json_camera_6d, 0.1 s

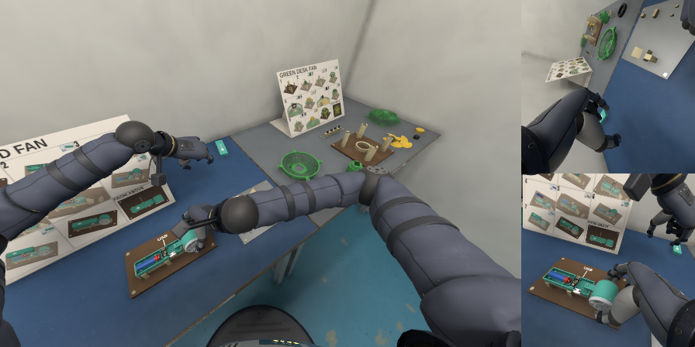R -184 172 473, -39 80 46, -57 -60 56, 62, tips 15 8 124, 24 85 125, 6 85 125, -10 41 61, -22 39 56. L -210 -31 592, -17 33 93, -92 28 -27, 34, tips 15 -13 124, 15 -81 125, 6 -44 74, -10 -40 66, -22 -39 59. Base. Camera 504, 0 -70 -72
{"right": {"position": [-0.184, 0.172, 0.473], "rotation": [-0.727, 0.043, -0.685, -0.568, -0.599, 0.564], "gripper": 0.062, "thumb": [0.015, 0.008, 0.124], "index": [0.024, 0.085, 0.125], "middle": [0.006, 0.085, 0.125], "ring": [-0.010, 0.041, 0.061], "little": [-0.022, 0.039, 0.056]}, "left": {"position": [-0.210, -0.031, 0.592], "rotation": [0.347, 0.902, -0.256, -0.921, 0.277, -0.272], "gripper": 0.034, "thumb": [0.015, -0.013, 0.124], "index": [0.015, -0.081, 0.125], "middle": [0.006, -0.044, 0.074], "ring": [-0.010, -0.040, 0.066], "little": [-0.022, -0.039, 0.059]}, "base": [0.000, 0.000, 0.000]}

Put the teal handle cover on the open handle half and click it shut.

{"right": {"position": [-0.183, 0.158, 0.459], "rotation": [-0.726, 0.043, -0.686, -0.568, -0.599, 0.564], "gripper": 0.062, "thumb": [0.015, 0.008, 0.124], "index": [0.024, 0.086, 0.125], "middle": [0.006, 0.086, 0.125], "ring": [-0.010, 0.041, 0.063], "little": [-0.022, 0.039, 0.060]}, "left": {"position": [-0.190, -0.059, 0.633], "rotation": [0.346, 0.905, -0.249, -0.922, 0.279, -0.269], "gripper": 0.034, "thumb": [0.015, -0.013, 0.124], "index": [0.015, -0.081, 0.125], "middle": [0.007, -0.044, 0.074], "ring": [-0.010, -0.040, 0.066], "little": [-0.021, -0.039, 0.059]}, "base": [0.000, 0.000, 0.000]}
